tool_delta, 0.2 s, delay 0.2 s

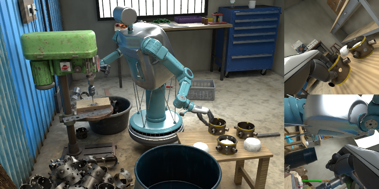R -317 689 2092, -3 51 -86, 60 -68 -42, 0, tips 13 49 121, 21 45 124, 3 50 126. L 378 814 1468, 43 90 -11, -87 44 20, 0, tips 15 -40 124, 20 -54 125, 4 -55 125. Base. Camera 897, -1 38 92, 100 4 0

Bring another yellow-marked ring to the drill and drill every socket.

R500500496499501500500t505510495i498489495m501491495 L500499499501500500500t502482493i500511496m501506497
